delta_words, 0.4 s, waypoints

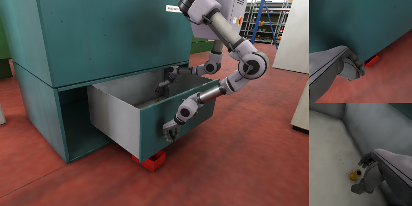R 96 583 1448, 0 100 -4, -100 1 9, 64, tips 15 7 125, 24 86 126, 5 86 125, -14 87 122, -36 87 109. L 130 581 826, 13 99 -12, 72 -17 -68, 0, tips 15 -43 124, 21 -53 125, 5 -50 125, -11 -51 122, -29 -52 109. Base. Camera 858, 2 41 91, 100 -5 0

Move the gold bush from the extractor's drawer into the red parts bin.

R left 20 down 28 away 12 close 4t500504500i500499500m500499500r500498500l501497500 L right 0t500498499i500502499m500501499r500500500l500500500 B500500500
